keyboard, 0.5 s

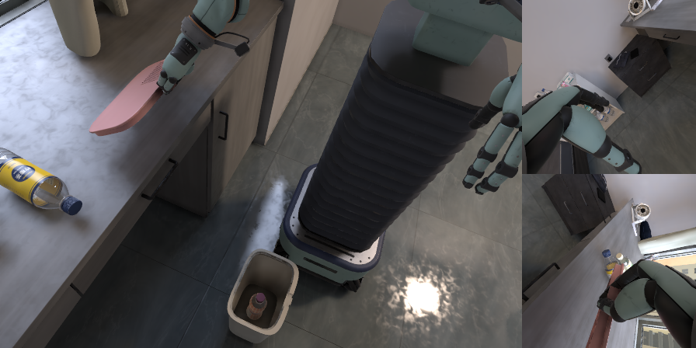R -124 480 545, -36 91 19, -48 0 -88, 0, tips 13 36 102, 15 43 103, 6 38 52. L 284 266 252, 0 100 0, 38 0 93, 81, tips 13 10 103, 18 -89 104, 3 -89 105. Camera 1433, 11 80 59, 99 -13 0

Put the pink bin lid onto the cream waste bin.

R> d100 r27 s58 k1 e13 l2
